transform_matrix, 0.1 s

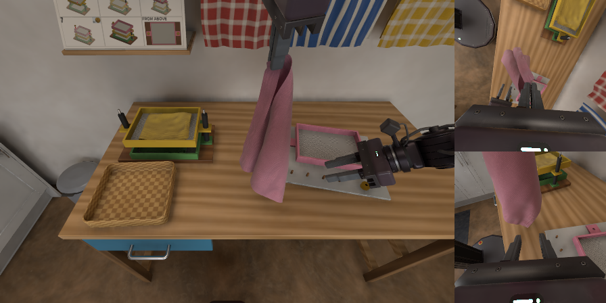R 452 -275 176, 21 74 -63, 96 -28 0, 36. L 467 -84 458, 27 -5 -96, 95 20 26, 2. Base. Head 0 47. Camera 134 -3 595, 68 0 -73, 0 -100 0
right matrix: 0.179 0.961 0.212 0.452 0.608 -0.278 0.744 -0.275 0.774 -0.004 -0.634 0.176; gripper: 0.036
left matrix: -0.178 0.946 0.272 0.467 0.979 0.198 -0.048 -0.084 -0.099 0.257 -0.961 0.458; gripper: 0.002
base: 0.000 0.000 0.000
head: -0.001 0.820

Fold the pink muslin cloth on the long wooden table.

right matrix: 0.185 0.958 0.218 0.448 0.615 -0.286 0.735 -0.276 0.766 -0.002 -0.642 0.175
left matrix: -0.284 0.928 0.242 0.466 0.953 0.301 -0.036 -0.084 -0.106 0.220 -0.970 0.455; gripper: 0.000
